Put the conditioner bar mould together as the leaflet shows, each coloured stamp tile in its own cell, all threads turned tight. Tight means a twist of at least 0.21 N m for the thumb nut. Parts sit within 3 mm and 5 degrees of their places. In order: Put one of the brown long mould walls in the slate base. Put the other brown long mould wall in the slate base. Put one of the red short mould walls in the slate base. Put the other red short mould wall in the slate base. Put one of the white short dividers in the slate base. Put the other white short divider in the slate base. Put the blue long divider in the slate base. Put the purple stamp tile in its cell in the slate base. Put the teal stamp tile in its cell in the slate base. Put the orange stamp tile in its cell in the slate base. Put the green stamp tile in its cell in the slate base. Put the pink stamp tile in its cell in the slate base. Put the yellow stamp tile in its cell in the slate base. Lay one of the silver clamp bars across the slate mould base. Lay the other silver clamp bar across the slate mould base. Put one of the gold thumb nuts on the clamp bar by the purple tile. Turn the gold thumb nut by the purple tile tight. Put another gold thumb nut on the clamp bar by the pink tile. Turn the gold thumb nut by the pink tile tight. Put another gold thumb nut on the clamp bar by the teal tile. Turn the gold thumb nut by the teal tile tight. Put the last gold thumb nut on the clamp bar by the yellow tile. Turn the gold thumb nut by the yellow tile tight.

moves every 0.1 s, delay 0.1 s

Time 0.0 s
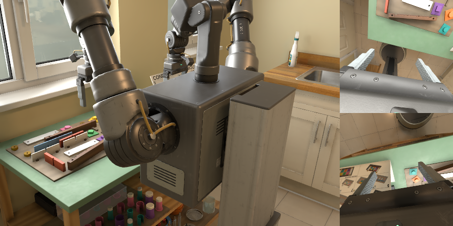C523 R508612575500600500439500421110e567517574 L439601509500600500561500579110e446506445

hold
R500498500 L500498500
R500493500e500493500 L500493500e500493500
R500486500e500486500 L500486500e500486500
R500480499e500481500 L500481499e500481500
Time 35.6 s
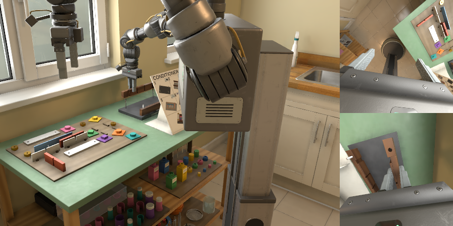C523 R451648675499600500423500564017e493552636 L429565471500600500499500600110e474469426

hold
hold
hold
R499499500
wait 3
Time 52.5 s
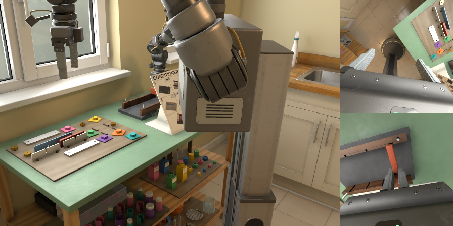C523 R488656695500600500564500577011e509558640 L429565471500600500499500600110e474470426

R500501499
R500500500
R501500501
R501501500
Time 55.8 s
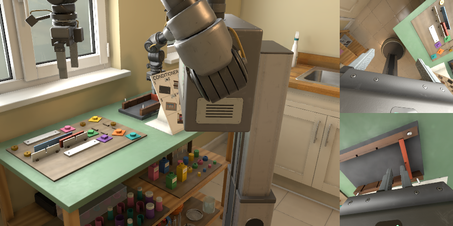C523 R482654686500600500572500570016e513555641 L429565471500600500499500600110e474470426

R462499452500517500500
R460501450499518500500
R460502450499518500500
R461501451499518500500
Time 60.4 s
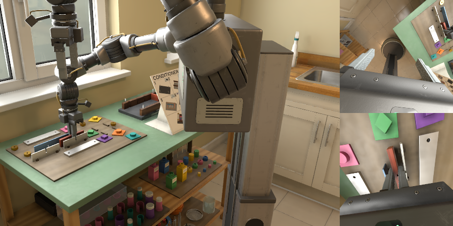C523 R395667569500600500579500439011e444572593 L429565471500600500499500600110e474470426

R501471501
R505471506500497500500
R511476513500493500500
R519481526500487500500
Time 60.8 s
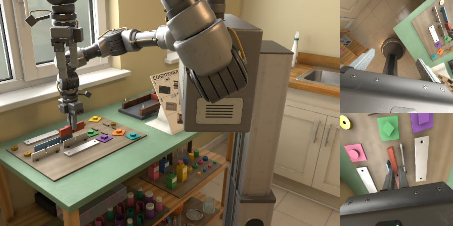C523 R397655571500600500581501441011e445565597 L429565471500600500499500600110e474470426

R527487536500482499500e526484534
R534491545500478499500
R537493549499476499500
R538494551500474500500
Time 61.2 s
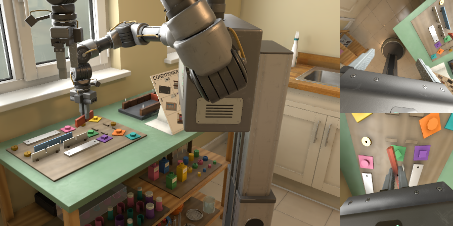C523 R409650588500600500594500467011e456559612 L429565471500600500499500600110e474470426

R538495551500474500500
R538495551500475500500
R537494550500475500500
R537494550500475500500
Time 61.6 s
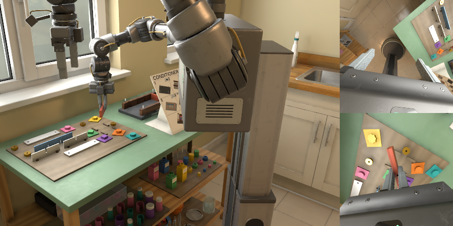C523 R425648611500600500600500506011e475556628 L429565471500600500499500600110e474470426

R537495550500475499500
R538495551501474499500
R537495550501474500500
R537495549500475500500
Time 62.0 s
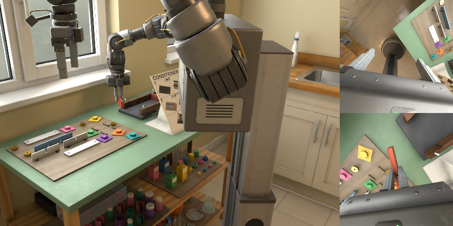C523 R441646634500600500590500543011e494553636 L429565471500600500499500600110e474470426

R536497548500476500500
R531501542500479500500
R524507533501483500500
R516514522501488500500
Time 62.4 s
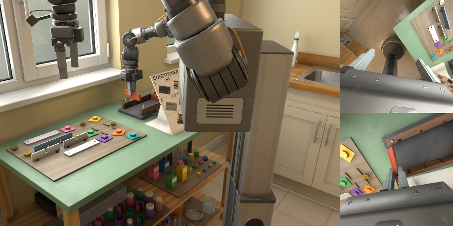C523 R454645654500600499571500571011e507552640 L429565472500600500499500600110e474470426

R509519512500493500500
R503517504
R501513501
R500506500
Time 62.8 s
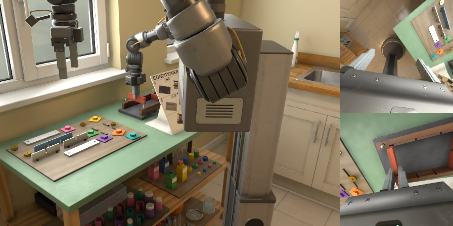C523 R458653659500600500564500577011e508554640 L429565471500600500499500600110e474470426

R500501499
hold
hold
hold
hold
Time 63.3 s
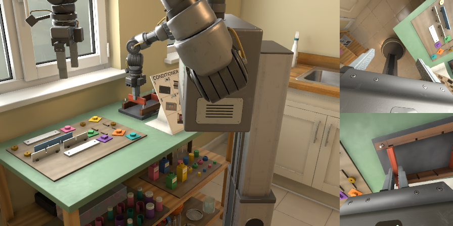C523 R458654659500600500564500577011e507554640 L429565471500600500499500600110e474470426

R499503500
R499506500
R500506499
R500504499
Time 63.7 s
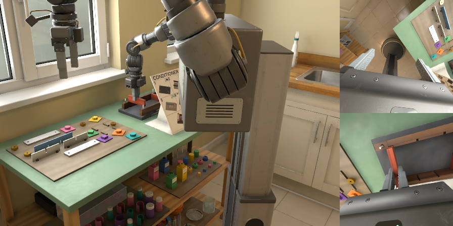C523 R458656659500600500564500577011e506554640 L429565471500600500499500600110e474470426

R500502500
R501501501
R500501500
R500501498
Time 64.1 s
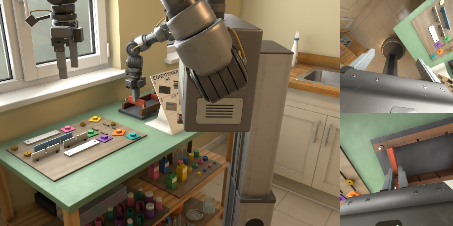C523 R458657659500600500564500577011e506555640 L429565471500600500499500600110e474470426

R500501499501500500500
R500502500
hold
hold
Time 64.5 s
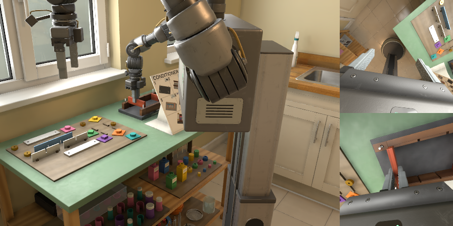C523 R458658659500600501564500577011e506555639 L429565471500600500499500600110e474470426

hold
R500501500
R500503500
R500507500
R501510499e494501500
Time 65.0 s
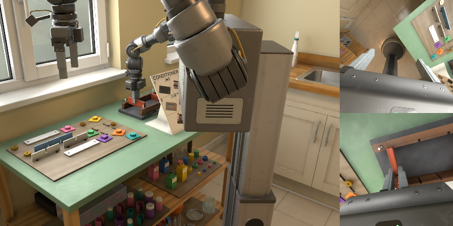C523 R457659659500600501564500577011e505555639 L429565471500600500499500600110e474470426

R501512499e493500499
R499512500
R500510500
R501506500
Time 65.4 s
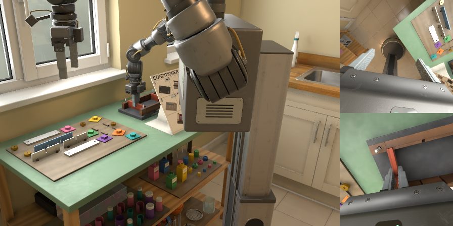C523 R458664659500600500564500577011e502556639 L429565471500600500499500600110e474470426

hold
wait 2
R500501500500500500510
hold
hold
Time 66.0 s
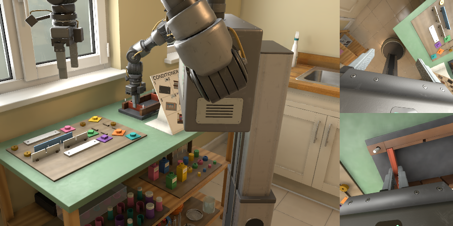C523 R458665659500600500564500577011e502557638 L429565471500600500499500600110e474470426

hold
R500499500
R500494499
R500489499
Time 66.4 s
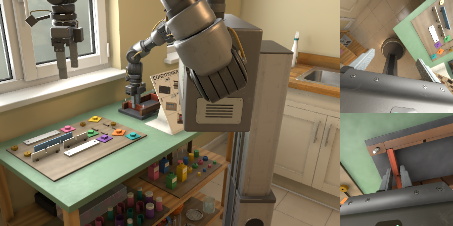C523 R458665659500600500564500577021e502557638 L429565472500600500499500600110e474470426

R499482498
R498477495500502500500
R492479487500507500500
R484485475500512500500
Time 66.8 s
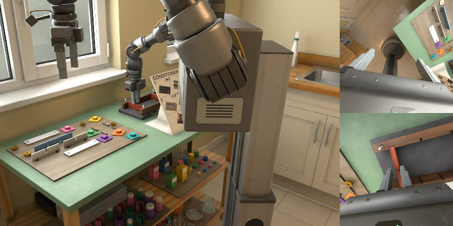C523 R457658658500600501565500576021e505554639 L429565471500600500499500600110e474470426

R476492464500517500500
R470496456500521500500
R467499450499524500500
R466501448499525500500
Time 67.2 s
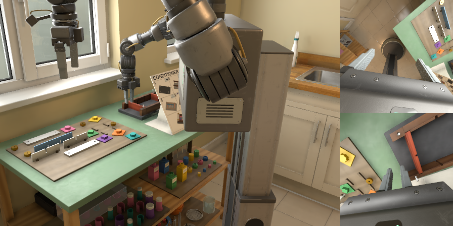C523 R448654643500600501582500558021e501554638 L429565471500600500499500600110e474470426

R466502448500525500500
R465502448500526500500e459504485
R466502448500526500500
R465501447500525500500
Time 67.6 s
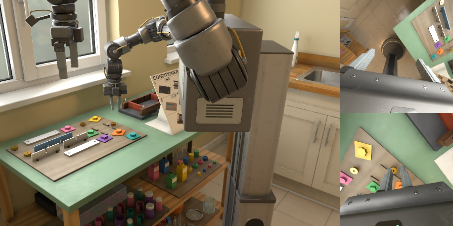C523 R434655620500600501597500523021e485556633 L429565471500600500499500600110e474470426

R466502448499525500500
R465501448499526500500
R466502449500526500500
R466502449500525500500e460507466
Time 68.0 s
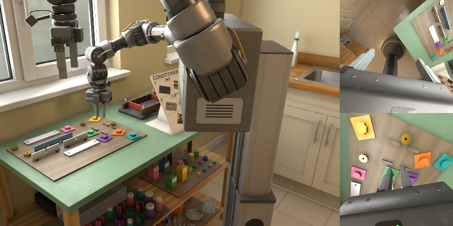C523 R419655597500600500599500484021e467560622 L429565471500600500499500600110e474470426

R467502450500524500500e463506464
R470502453500522500500e466507463
R476504462500518500500
R481506471500514501500
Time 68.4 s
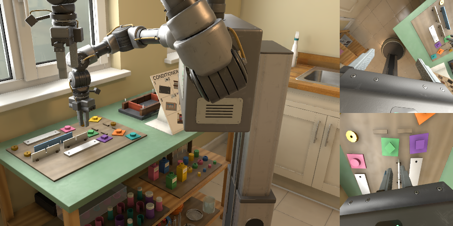C523 R405656575500600500587500450021e451563605 L429565471500600500499500600110e474470426

R488508482500509501500
R494507491500505500500
R498504497
hold
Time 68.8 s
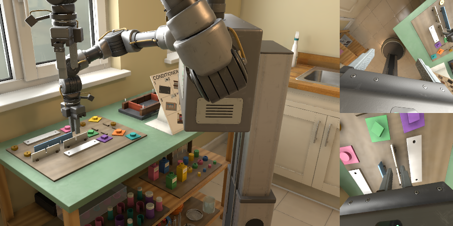C523 R400659565500600500578500437021e445566596 L429565471500600500499500600110e474470426

hold
hold
R500505500
R500510500499500501500
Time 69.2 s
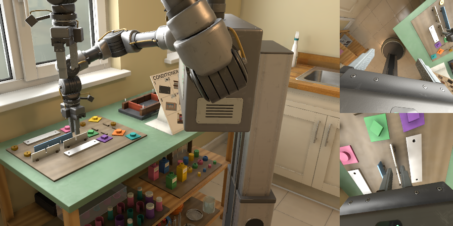C523 R400660565500600500578500437021e445567596 L429565471500600500499500600110e474470426

R500516500
R500518501
R500515500
R500508500
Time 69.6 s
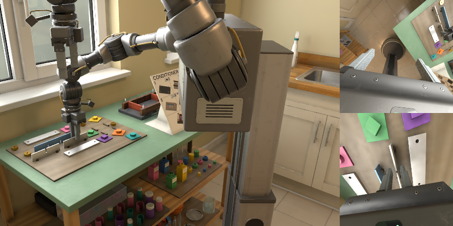C523 R400667565500600500578500437021e445571595 L429565471500600500499500600110e474470426

R500503499
hold
hold
R500500500500501500479
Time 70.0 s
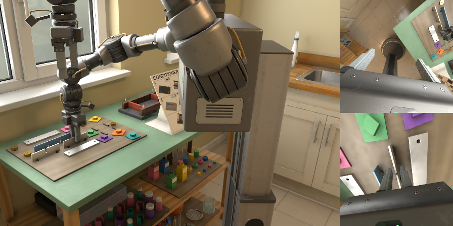C523 R399668565499600500578500437021e445572595 L429565471500600500499500600110e474470426

hold
hold
hold
hold
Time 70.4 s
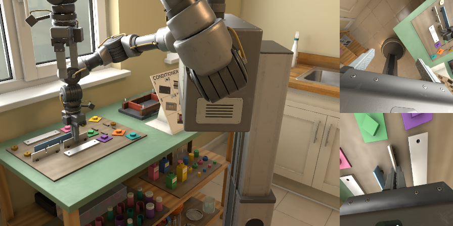C523 R399668565500600499577500436003e445572595 L429565471500600500499500600110e474470426

hold
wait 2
R500495500
R500488500
R500479500
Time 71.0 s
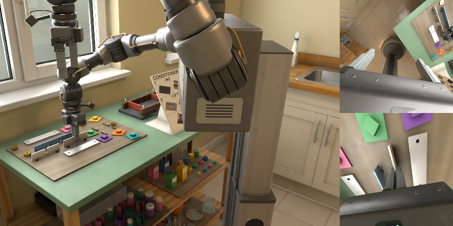C523 R399667565500600500577500437003e446572595 L429565471500600500499500600110e474470426

R501471501500499500500
R505471507500497500500
R510476514500495500500e506478516
R519482526500490499500e514476524
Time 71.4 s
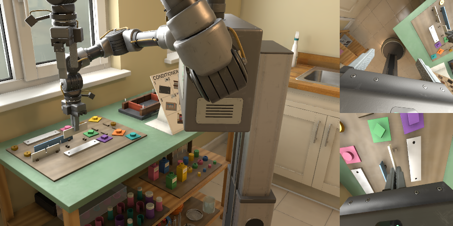C523 R401656567499600500579501439003e447566599 L429565471500600500499500600110e474470426

R527487536500486499500e524481532
R532492544500483500500
R536495549500481500500
R537496551500481500500
